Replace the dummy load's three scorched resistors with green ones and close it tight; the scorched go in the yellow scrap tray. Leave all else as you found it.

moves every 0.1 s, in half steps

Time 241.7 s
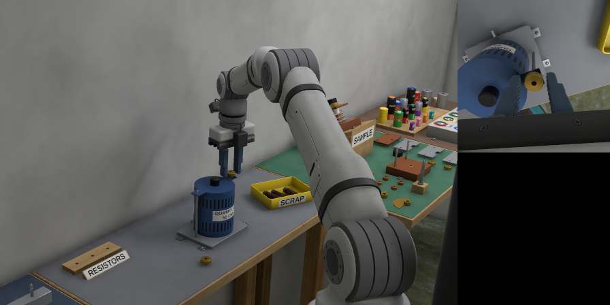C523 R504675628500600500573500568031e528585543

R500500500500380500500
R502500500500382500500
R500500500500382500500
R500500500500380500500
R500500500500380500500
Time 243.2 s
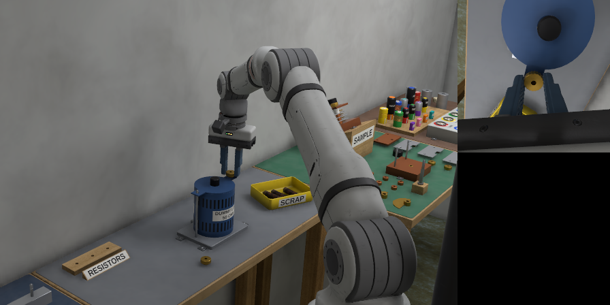C523 R504675628500600500410500543023e528585543

R500500498500620500500
R500500498500620500500
R498500498500618500500
R498500500500618502500
R498500500500618502500
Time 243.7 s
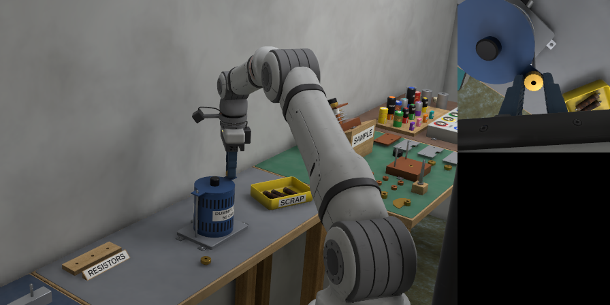C523 R504675628500600500499500600023e528585543

R498500500500618500500
R498500500500618500500
R498500500502618500500
R498500500502618500500
R498500500502618500500
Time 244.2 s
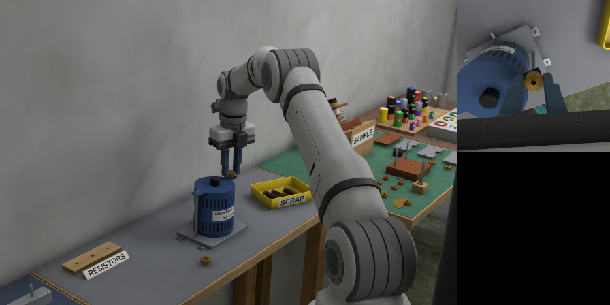C523 R504675628500600500589500545023e528585543

R498500500500618500500
R500500500500618500500
R500500502502618500500
R500500502502618500500
R500500502500618500500
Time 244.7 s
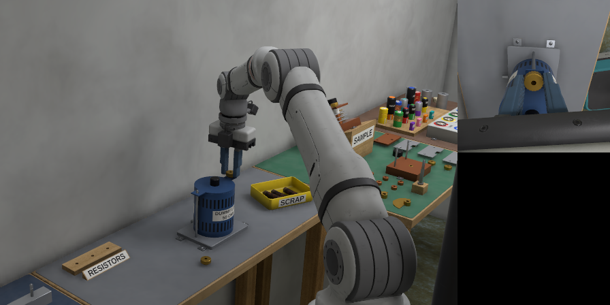C523 R504675628500600500586500449023e528585543

R500498500500618500500
R500498500500618500500
R500498500500618500500
R500498500502616500500
R500498500502602500500
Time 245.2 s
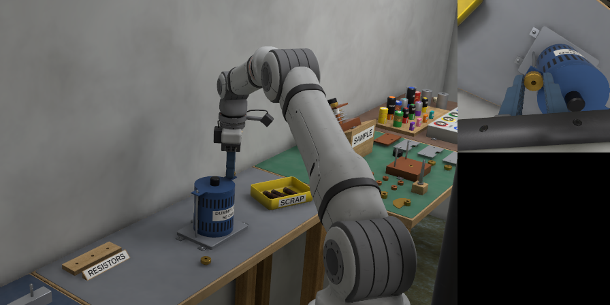C523 R504675628500600500494500400023e528585543

R500498500500586500500
R502500500500578500500
R502500500500570500500
R500500500500546500500
hold
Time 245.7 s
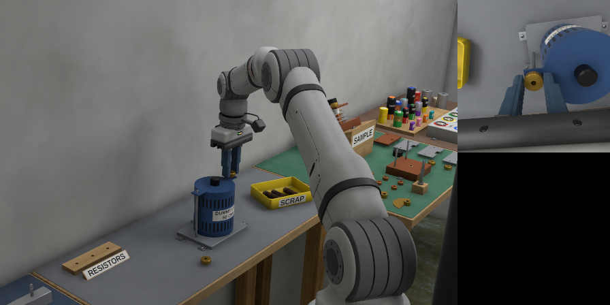C523 R504675628500600500434500424024e528586543

hold
hold
R500500500500502500511
hold
hold
hold
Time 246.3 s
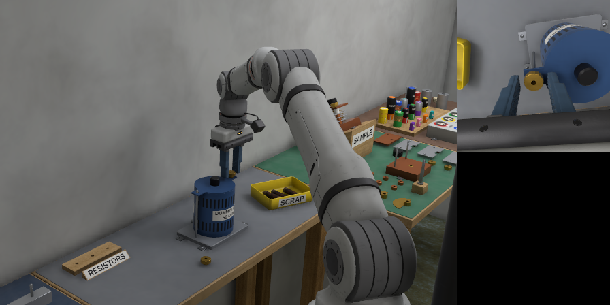C523 R504675628500600500434500425035e528586543

R500486498502496500500
R500462498502490500500
R499432496500470500500
R498408488498444500500
R495414476500422500500
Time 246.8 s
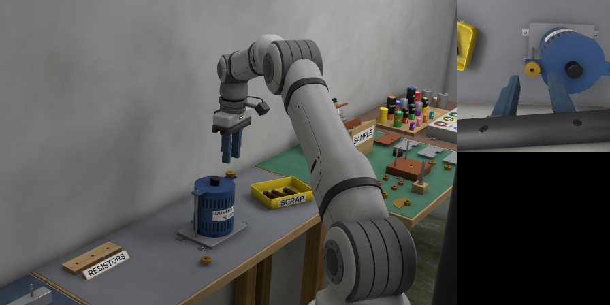C523 R504662627500600500453500412035e529579540

R490444459500406500500
R487484445500396500500
R483520436498394500500
R483542432498396498500
R483552430500396500500
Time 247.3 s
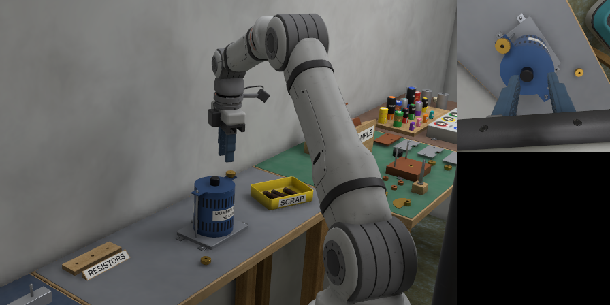C523 R500660612500600500544500410035e528566530

R482554428500394500500
R482552428500394500500
R481552430500394500500
R483552430500396500500
R482556428498396498500
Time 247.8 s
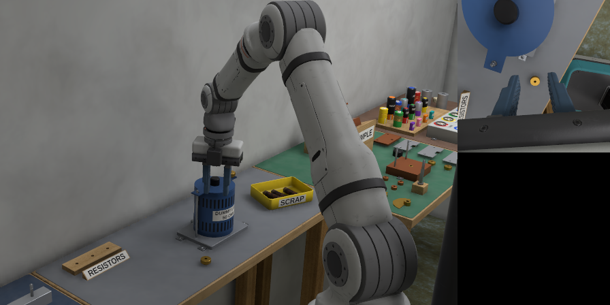C523 R495673594500600501598500479035e525560522

R483558430498394498500
R484568438500396500500
R487582447500402500500
R491582463500422500500
R496568482498452500500
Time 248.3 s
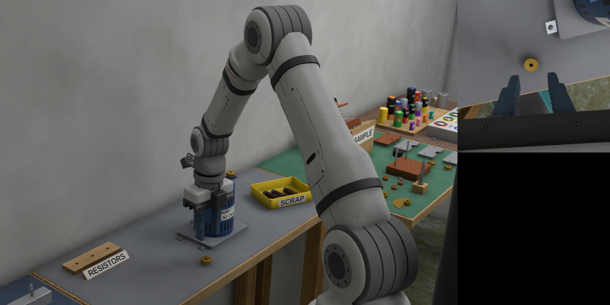C523 R491694577500600500570500571035e518564523

R499544494500476500500
R500518500
hold
hold
hold
hold
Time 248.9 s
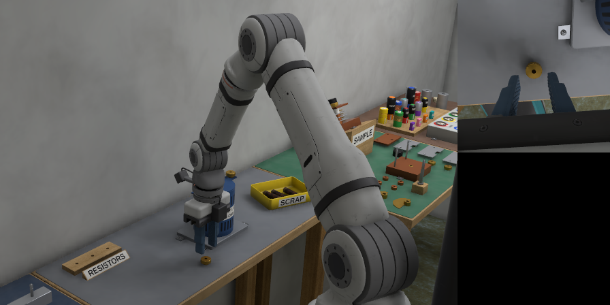C523 R490700576500600500562500578035e517567525

R500520500
R498538502
R498542502
R500532500
R500518498
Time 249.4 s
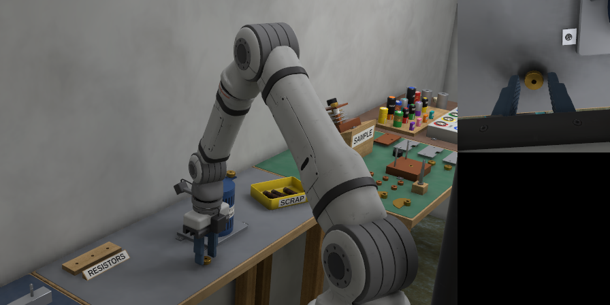C523 R490708576500600500563500578035e515572529

R500506500
hold
R500498500500500500481
hold
R500500500
hold
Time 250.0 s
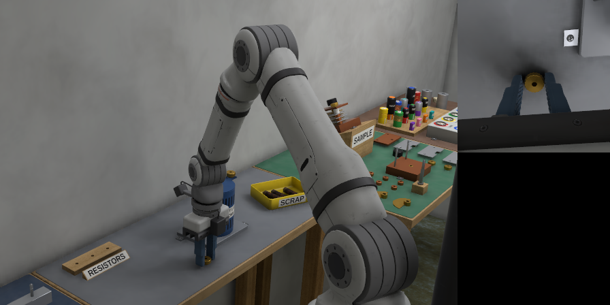C523 R490708576500600500563500578027e515572529

hold
hold
hold
R500500500500500500490
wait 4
R500478500500496500500
R500450502500488500500
R498418512500472500500
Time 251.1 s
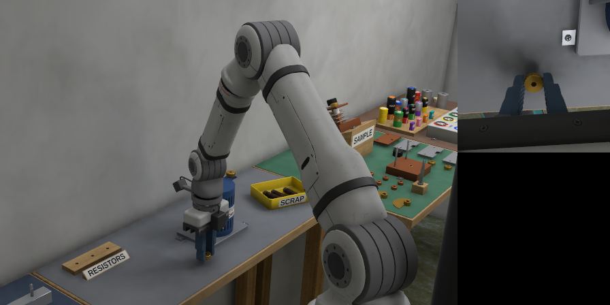C523 R490705577500600500561500580023e516569527

R495398525498454500500
R490390544498438500500
R486390558500424500500
R483392567500418500500
R481396569500418500500
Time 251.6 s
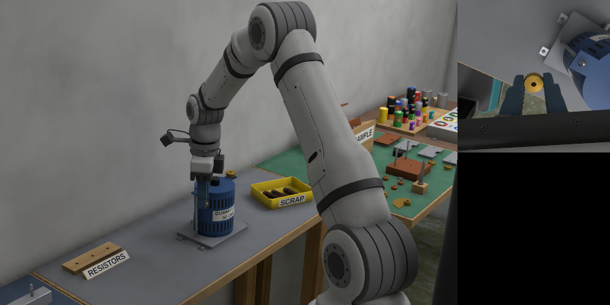C523 R487674589500600500502500600023e521561521

R482412565500422500500
R485438556502426500500
R491490540502440500500
R495536521500458500500
R497556508500474500500
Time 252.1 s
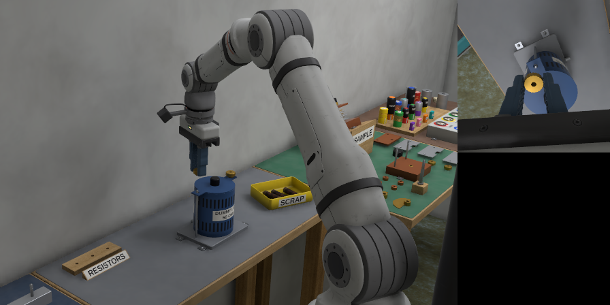C523 R484663602500600500448500585023e520566526

R498550502500486500500
R500530498
R500510498500498500500
R500500500
hold
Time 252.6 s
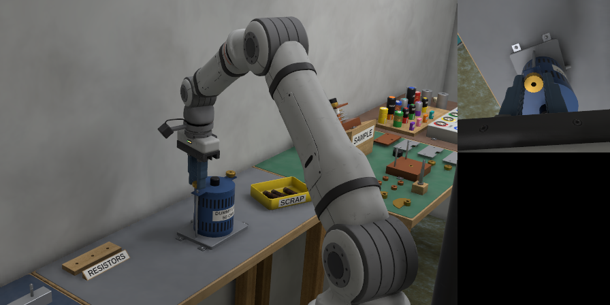C523 R484672602500600500439500580023e519569528

hold
R500504500
R500508500
R502510500
R502510500500508500500
R500506500500548500500
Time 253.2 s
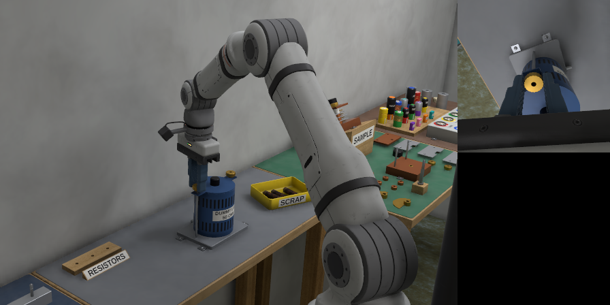C523 R484674602500600500441500581023e519569529

R500502500500590500500
R500500500500610500500
R500500500500612500500
R500500500500612500500
R500500500500614500500
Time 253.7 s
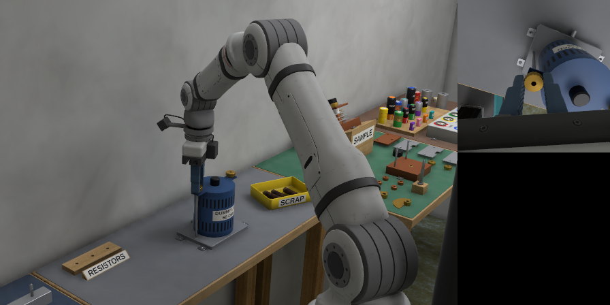C523 R484674602500600500523500597023e518570529

R500500500500614500500
R500500500500612500500
R500500500500612500500
R500500500500614500500
R500500500500614500500
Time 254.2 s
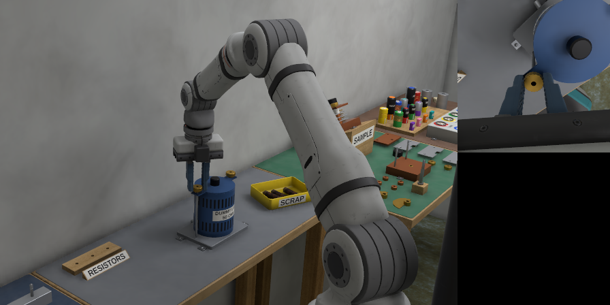C523 R484674602500600500596500527023e519570529

R500500500500612500500
R500500500500612500500
R500500500500614500500
R500500500500614500500
R500500500500612500500
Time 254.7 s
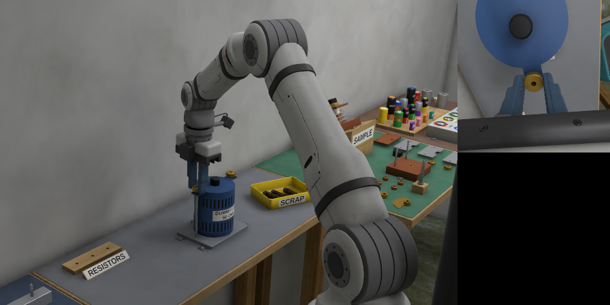C523 R484674602500600500562500422023e519570529

R500500500500612500500
R500500500500614500500
R500500500500614500500
R500500500500614500500
R502500500500614500500
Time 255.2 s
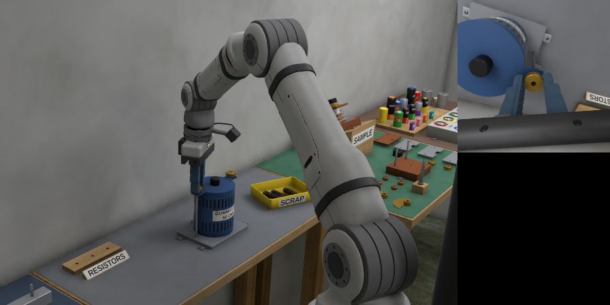C523 R484675602500600500461500408023e519569529

R502500500500604500500
R502500500500566500500
hold
hold
hold
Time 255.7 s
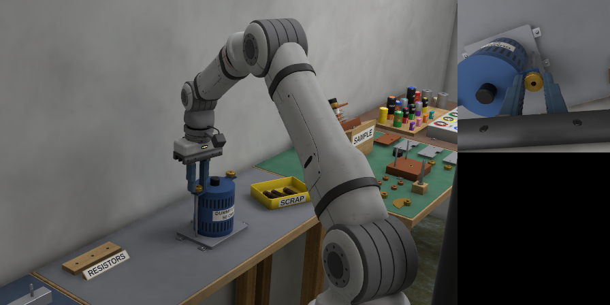C523 R484675602500600500421500438023e519569529

R500500500500450500510
R500500500500400500509
R500500500500382500500
R500498500500382500500
R500498500500382500500
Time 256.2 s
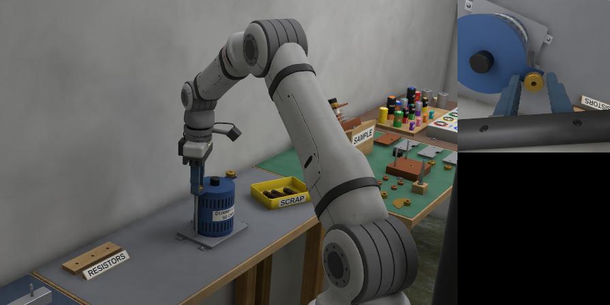C523 R484675602500600500491500400032e519570529

R502498500500382500500
R500500500500380500500
R500500500500380500500
R500500500500382500500
R500498500500382500500
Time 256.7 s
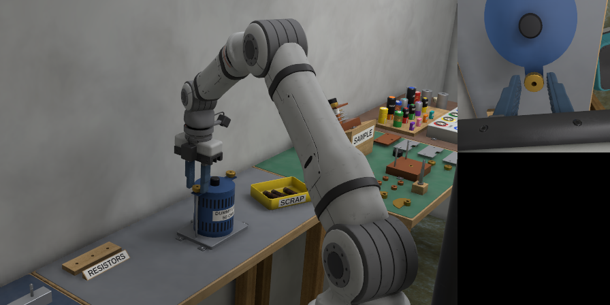C523 R484674602500600500586500448032e519570529

R500498500500380500500
R500500500500380500500
R500500498500382500500
R500500498500382500500
R500500500500382500500
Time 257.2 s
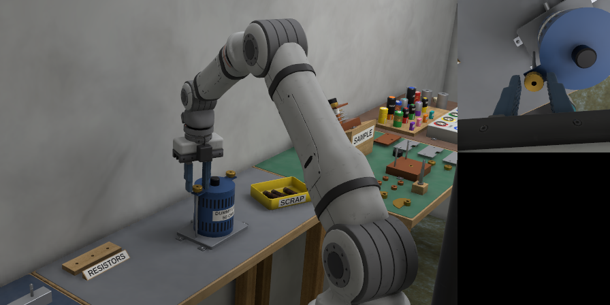C523 R484674602500600500584500555032e519570529

R502500500500382500500
R502498500502380500500
R500498500502380500500
R500498500500382500500
R500500500500382498500
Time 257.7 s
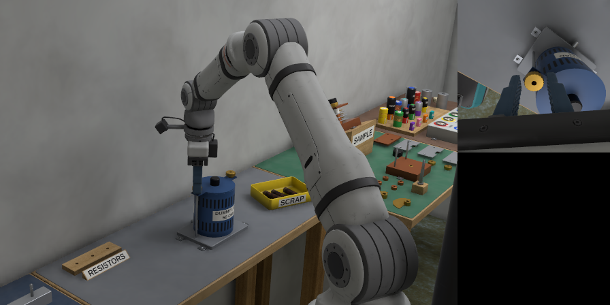C523 R484674602500600500487500599032e519569529

R500500500500380500500
R500500500500380500500
R500500500500382500500
R500500500500382500500
R500498500500382500500
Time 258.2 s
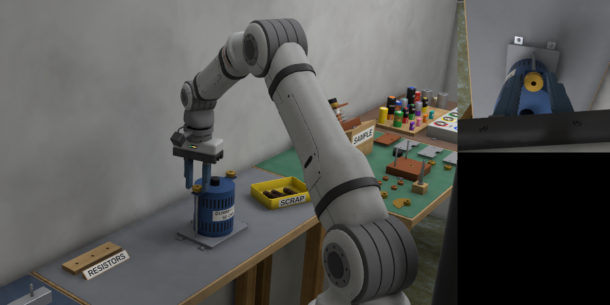C523 R484674602500600500405500532032e519569529

R500498500500390500484
R500500500500434500500
R500500500500488500500
R500500500500548500500
R500500500500596500500
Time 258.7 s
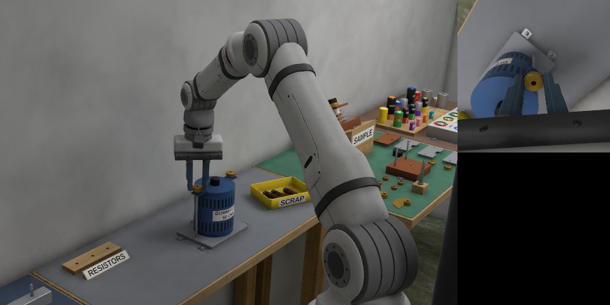C523 R484674602500600500401500488024e519570529

R500500500500616500500
R500498500500618500500
R500500500500618500490
R500500500500618500500
R500500500500618500500
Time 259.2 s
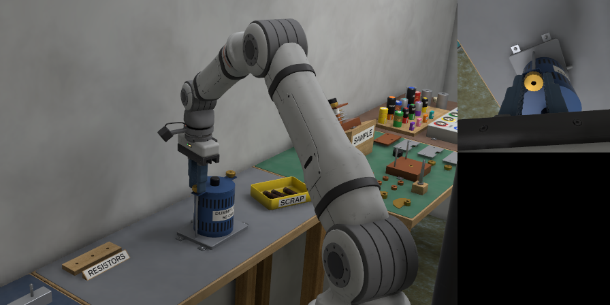C523 R484674602500600500452500588024e519570529

R500500500500620500500
R500500500502620500500
R500498500500618500500
R500498500500618500500
R500500500500618500500
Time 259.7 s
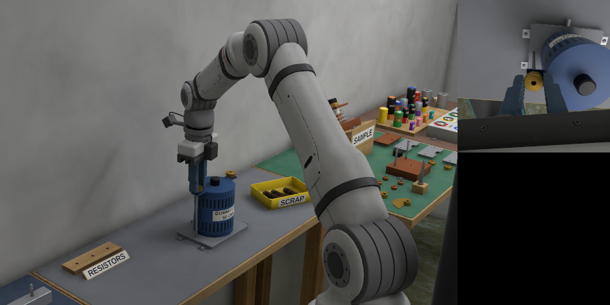C523 R484674602500600500548500588023e519570529

R500500500500618500500
R500500500500618500500
R500498500500618500500
R500498500500618500500
R500498500502618500500
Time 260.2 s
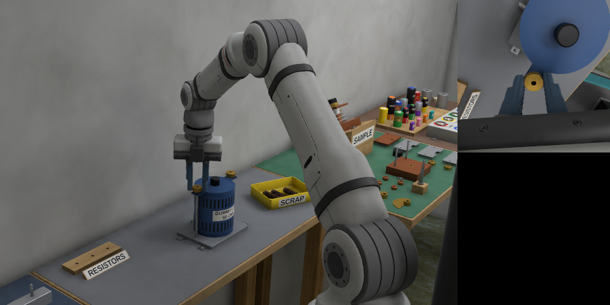C523 R484674602500600499599500485023e519570529

R500498500502620500500
R500500500500620500500
R500500500500618500500
R500498500500618500500
R500498500500618500500
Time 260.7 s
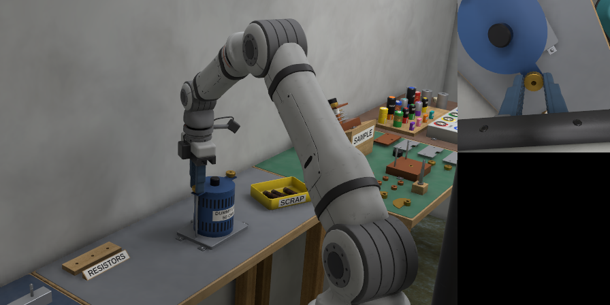C523 R484674602500600500540500408023e518570529

R500498500500618500500
R500498500500618500500
R500498500500618500500
R500500500502610500500
R500498500502570500500
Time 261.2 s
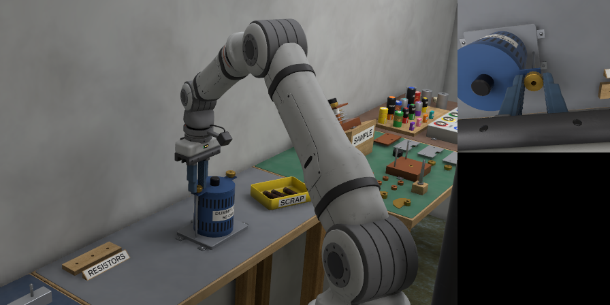C523 R484675602500600500436500423023e518570529

R500498500500526500500
hold
hold
R500498500500450500510
R500498500500400500508
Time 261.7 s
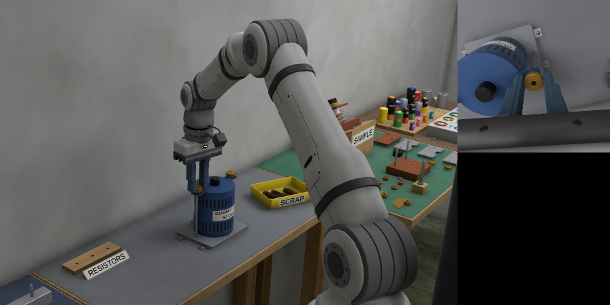C523 R484675602500600500424500435023e518570529

R500500500500382500500
R500500498500382500500
R502500498500380500500
R502500500500380500500
R500500500500382500500
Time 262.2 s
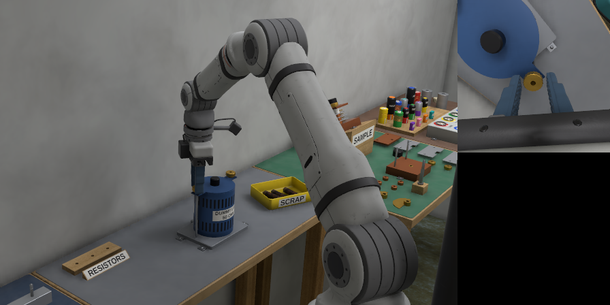C523 R484674602500600500524500403031e519569529

R500500500500382500500
R500500500500380500500
R500498500500380500500
R500500500500382500500
R500500500500382498500
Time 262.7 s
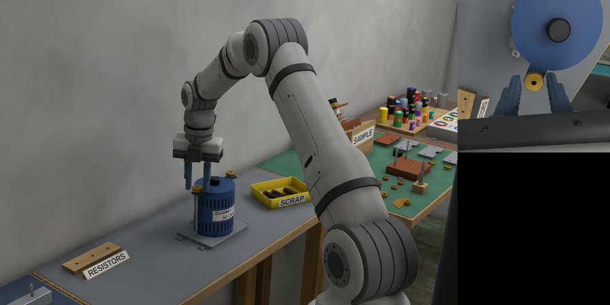C523 R484674602500600500600500491031e519569529

R500500500500382498500
R500498500500382500500
R502500500500380500500
R502500500500380500500
R500500500500382500500
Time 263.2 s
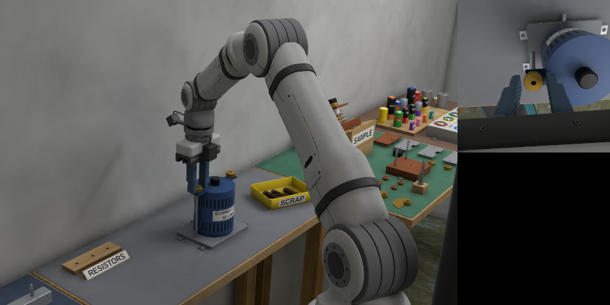C523 R484675602500600500552500586031e519569529

R500498500500382500500
R500498500500380500500
R500500500500380500500
R500500500500382498500
R500500500500382500500
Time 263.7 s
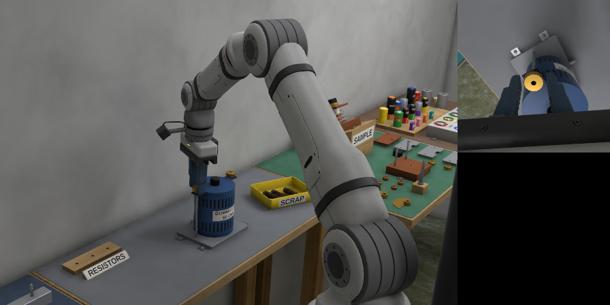C523 R484674602500600500445500584031e518570529

R500500498500382500500
R502500500500382500500
R500498500500380500500
R500500500500390500484
R500500500500434500500
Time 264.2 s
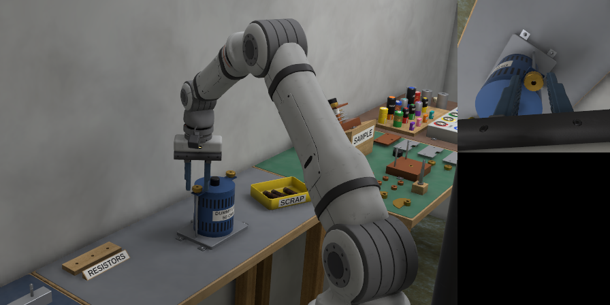C523 R484674602500600500400500490030e518570529

R500500500500488500500
R500500500500550500500
R500500500500596500500
R500500500500614500500
R500500500502618500500
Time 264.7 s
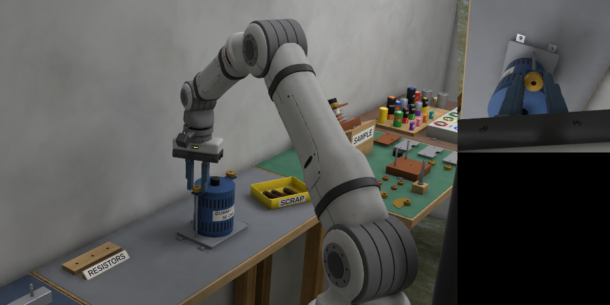C523 R484675602500600500408500539024e518570529

R500500500502618500500
R500500500500618500500
R500500500500618502500
R500500500500618502500
R500500500500620500500
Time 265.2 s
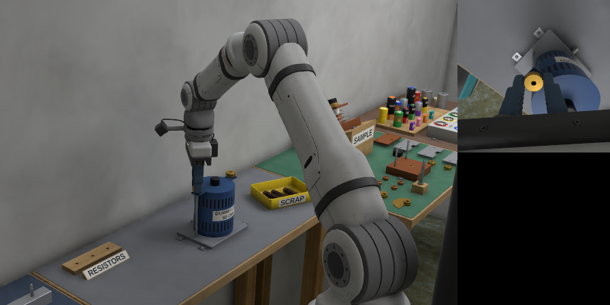C523 R484675602500600500494500600024e519570529

R500500500500620500500
R500500500500618500500
R500500500500618500500
R500500500500618500500
R500500500500618500500
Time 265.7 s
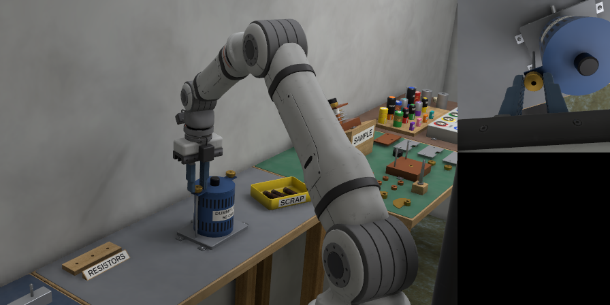C523 R484675602500600500587500549024e519570529

R500500500500618500500
R500500500500618500500
R500500500500618500500
R500500500500620500500
R500500500500620500500
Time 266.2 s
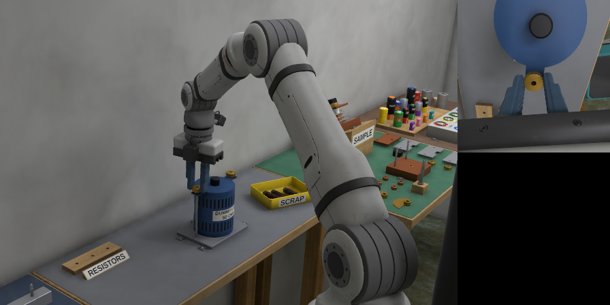C523 R484675602500600500582500443024e519570529

R500500500500618500500
R500500500500618500500
R500500500500618500500
R500500500500618500500
R500500500500618500500
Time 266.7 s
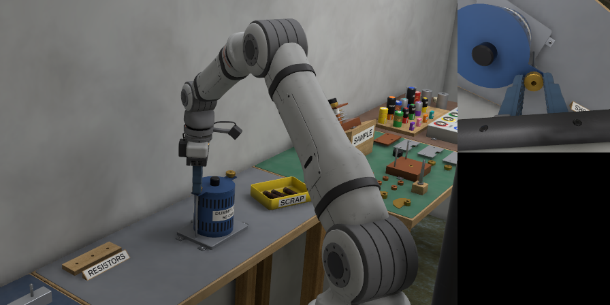C523 R484675602500600500485500401024e519570529

R500500500500618500500
R500500500500610500500
R500500500500570500500
R500500500500526500500
hold
